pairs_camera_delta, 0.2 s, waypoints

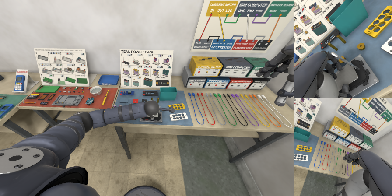R 316 -33 285, 0 70 71, 34 -67 66, 96, tips 15 -12 123, 21 106 124, 4 106 125, -13 107 122, -28 104 102. L 34 109 724, -4 70 71, -6 71 -70, 22, tips 17 -21 107, 17 -72 108, 6 -44 68, -10 -41 60, -21 -40 54. Base. Camera 620, 0 -70 -71

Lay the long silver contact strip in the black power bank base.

R: position x=+0 y=+0 z=+0 | L: position x=-1 y=+5 z=+6 rotation rx=+0.1 ry=+0.3 rz=+0.3 grip=-15 thumb thumb_x=+0 thumb_y=-3 thumb_z=-1 index index_x=+0 index_y=+5 index_z=-1 middle middle_x=+0 middle_y=+0 middle_z=+0 ring ring_x=+1 ring_y=+1 ring_z=+1 little little_x=+0 little_y=+0 little_z=+0 | base forward=+0 left=+0 turn_left=+0.0
